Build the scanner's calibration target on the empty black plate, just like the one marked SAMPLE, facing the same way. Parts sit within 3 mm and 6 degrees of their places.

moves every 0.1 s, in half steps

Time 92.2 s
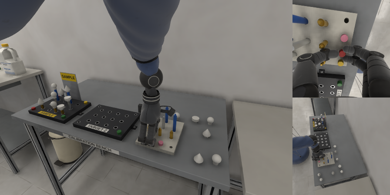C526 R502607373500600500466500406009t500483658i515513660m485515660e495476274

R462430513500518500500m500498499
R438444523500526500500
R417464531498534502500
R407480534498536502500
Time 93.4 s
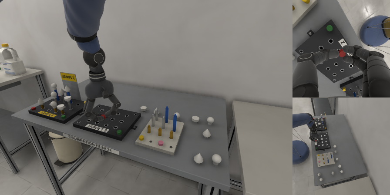C526 R449594394499600500411499454009t500483658i515513660m485515660e488456307

R403500536500536504500
R403504536500536504500
R405508534502536504500
R411514532502534504500
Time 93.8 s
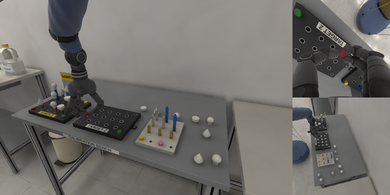C526 R429596403499600501402499481009t500483658i515513660m485515660e482450327

R419522529500530504500e491514578
R446528521500522504500e511540556
R472528512502514504500e528558526
R490520502502508502500e526546506
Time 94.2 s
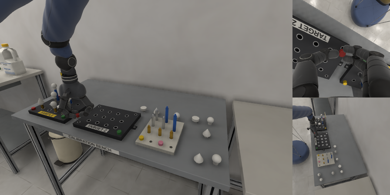C526 R416602408497600501400497498009t500483658i515513660m485515660e482455341

R496512498
Rt500502500m500497498
hold
hold
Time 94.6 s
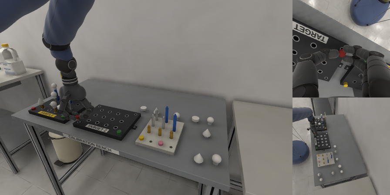C526 R416603407497600501400497499009t500482659i515513660m485515660e483458342

Rm500498499
hold
hold
R496500500500500498500
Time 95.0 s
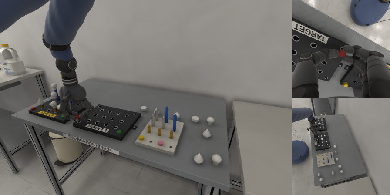C526 R416604408497600501400497499009t500482659i515513660m485515660e483458342

R494504500500500492500
R494508502500500488500
R494508500500498490500
R498508498
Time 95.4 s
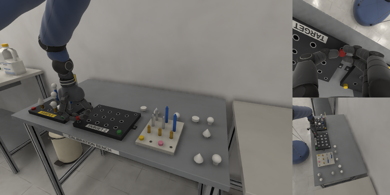C526 R416605408503600501400503499009t500482659i515513660m485515660e479456349

R500506496
R498506498
R496506500
R496508500
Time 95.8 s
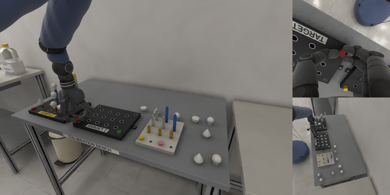C526 R416607408503600501400503498009t500483659i515513660m485515660e479457350

R498508500i500499500
R498506498
R498504498
hold
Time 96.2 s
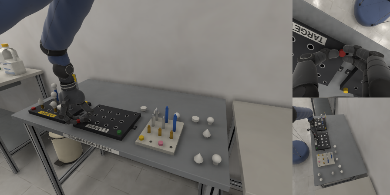C526 R416609408503600501400504498009t500483659i515514660m485515660e479458351

hold
R496498500500502500500t500501500m500498499
Rt500501500i500499500m500499500
Rt500499500i500501500m500501500
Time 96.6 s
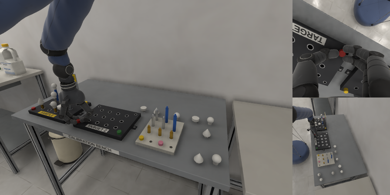C526 R416609408503600501400503499009t500482659i515513660m485515660e479458351

Rt500497500i500503500m500503500
Rt500496500i500505500m500504500
Rt500496500m500504500
Ri500504500
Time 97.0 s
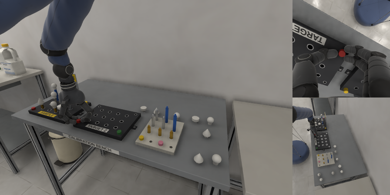C526 R416609408503600501400503499018t500478659i515517660m485519660e479458351

hold
R498492498t500500499
R498476498t500501500
R510460494
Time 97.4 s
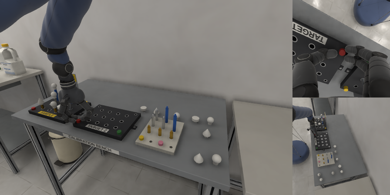C526 R416606408503600501400503499019t500478659i515519660m485520660e479456350

R536450485500502500500
R564452473500504500500e538504395
R585466465500504500500
R595480460498504500500
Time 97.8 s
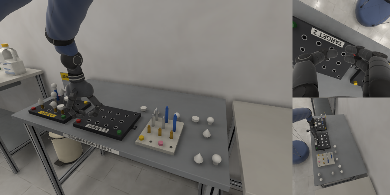C526 R432598401502600502400502502019t500478659i515519660m485520660e485456328

R597488462498506500500
R597492462e538544393
R599494460498506498500
R599496460498506498500
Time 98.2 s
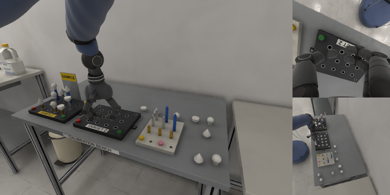C526 R454596392501600501400501506019t500478659i515519660m485520660e493465304

R599498460498506498500
R599496460
R601496460500504496500e513556418
R601496460498506496500e513558424
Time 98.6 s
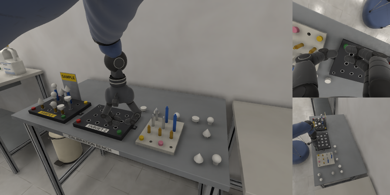C526 R476596383500600501400500509019t500478659i515519660m485520660e497476283

R601498460498506498500
R599498462498506498500e501534446
R597502462498506498500e491498462
R591504462e478456480
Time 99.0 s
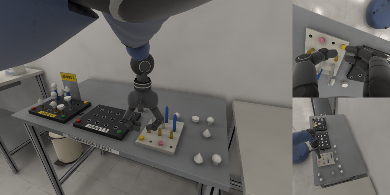C526 R497597375499600501401499513019t500478659i515519660m485520660e497483271

R587510463498504496500e476444492
R577514467498506496500e488476494
R554518477e502508494
R530522487e506516496
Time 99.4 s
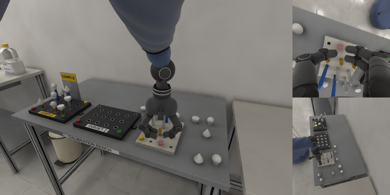C526 R511600369499600500401499516019t500478659i515519660m485520660e494477268

R512516494e506512502
R500506498
hold
hold
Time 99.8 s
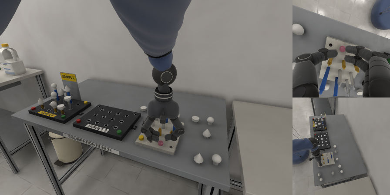C526 R513603368500600500401500516019t500478659i515519660m485520660e495478268

hold
R498498498
hold
hold
R496506500500502500500
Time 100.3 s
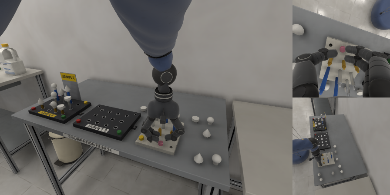C526 R513603368500600500401500516019t500478659i515519660m485520660e495478268

R496520498
R498526498
R498524498t500502500i500499501m500498500
R496518498t500505500i500496501m500495500
